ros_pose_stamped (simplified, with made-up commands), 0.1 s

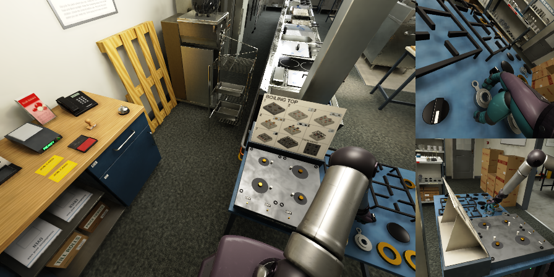R 503 -404 15, 0 0 -100, 35 -94 0, 61, tips 15 9 124, 24 85 125, 7 85 125, -10 40 66, -21 39 59. Base. Camera 17 180 886, 62 23 -75, 35 -94 0
pose: {position: {x: 0.5032, y: -0.4039, z: 0.0149}, orientation: {x: -0.984, y: -0.176, z: 0.000, w: 0.001}}
gripper: {position: 0.0608}
thumb: {thumb_x: 0.0153, thumb_y: 0.0089, thumb_z: 0.1241}
index: {index_x: 0.0241, index_y: 0.0846, index_z: 0.1253}
middle: {middle_x: 0.0065, middle_y: 0.0847, middle_z: 0.1248}
ring: {ring_x: -0.0101, ring_y: 0.0404, ring_z: 0.0661}
little: {little_x: -0.0215, little_y: 0.0388, little_z: 0.0595}
base: {forward: 0.0000, left: 0.0000, turn_left: 0.000}

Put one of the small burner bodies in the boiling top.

pose: {position: {x: 0.5033, y: -0.4042, z: 0.0149}, orientation: {x: -0.984, y: -0.176, z: 0.000, w: 0.001}}
gripper: {position: 0.0536}
thumb: {thumb_x: 0.0153, thumb_y: 0.0149, thumb_z: 0.1241}
index: {index_x: 0.0241, index_y: 0.0796, index_z: 0.1253}
middle: {middle_x: 0.0065, middle_y: 0.0797, middle_z: 0.1248}
ring: {ring_x: -0.0102, ring_y: 0.0403, ring_z: 0.0654}
little: {little_x: -0.0208, little_y: 0.0389, little_z: 0.0590}
base: {forward: 0.0000, left: -0.0002, turn_left: 0.000}
